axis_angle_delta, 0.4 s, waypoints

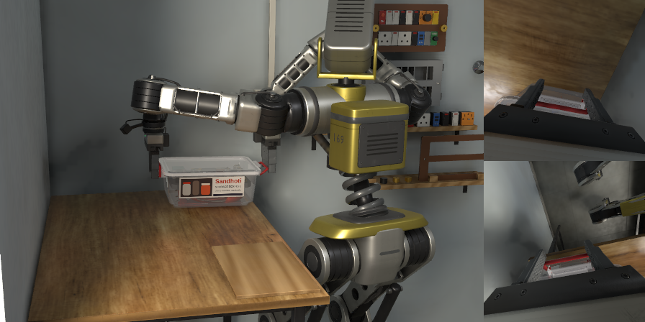R 362 53 100, -1 -2 -100, -97 24 0, 75. L 446 393 97, 0 2 -100, 97 -23 0, 75. Base. Camera -1464 1024 594, 88 -42 -23, -43 -90 1

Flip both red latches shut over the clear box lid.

right position: 0.5 2.1 -0.2; rotation: -0.76 -0.65 0.00 0.5; gripper: 7.5
left position: -0.4 -2.1 0.1; rotation: 0.99 -0.11 0.09 0.4; gripper: 7.5
